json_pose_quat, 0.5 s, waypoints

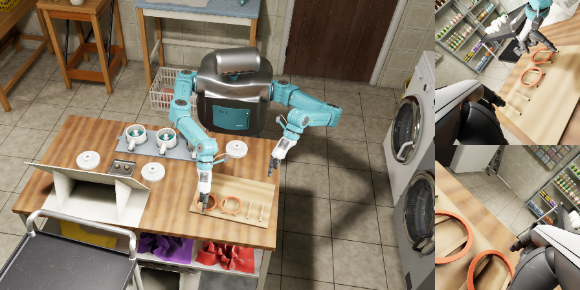R 778 -34 49, 0 0 -100, 100 0 0, 72, tips 15 -12 123, 15 106 124, 6 44 74. L 639 240 152, 0 0 -100, -90 43 0, 71, tips 15 12 123, 15 -104 124, 6 -44 74. Base. Camera 1784 138 1418, -69 -9 -72, -15 99 2
{"right": {"position": [0.778, -0.034, 0.049], "rotation": [0.000, -0.706, -0.708, 0.002], "gripper": 0.072, "thumb": [0.015, -0.012, 0.123], "index": [0.015, 0.106, 0.124], "middle": [0.006, 0.044, 0.074]}, "left": {"position": [0.639, 0.240, 0.152], "rotation": [0.001, 0.533, -0.846, 0.001], "gripper": 0.071, "thumb": [0.015, 0.012, 0.123], "index": [0.015, -0.104, 0.124], "middle": [0.006, -0.044, 0.074]}, "base": [0.000, 0.000, 0.000]}

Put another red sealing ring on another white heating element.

{"right": {"position": [0.782, -0.033, 0.028], "rotation": [0.000, -0.706, -0.708, 0.001]}, "left": {"position": [0.639, 0.240, 0.151], "thumb": [0.015, 0.012, 0.124], "index": [0.015, -0.106, 0.124], "middle": [0.006, -0.043, 0.074]}}
